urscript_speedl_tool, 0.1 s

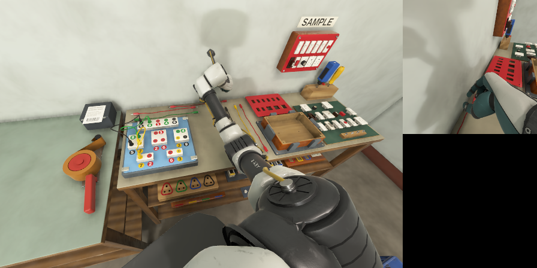R 109 453 716, -28 79 55, 91 4 41, 5, tips 15 32 124, 15 61 125, 6 44 75, -10 40 67, -22 39 60. Base. Head -38 46. Camera 578, 4 77 64, 100 -5 0

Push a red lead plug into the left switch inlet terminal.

speedl(in_tool([-0.075, 0.084, 0.146, -0.41, -0.01, 0.30]), a=5)
rq_move(240)
set_thumb([0.000, 0.000, 0.000])
set_index([0.000, 0.000, 0.000])
set_middle([0.000, 0.000, 0.000])
set_ring([0.000, 0.000, 0.000])
set_little([0.000, 0.000, 0.000])
set_base([0.000, 0.000, 0.00])
set_head([0.00, 0.00])
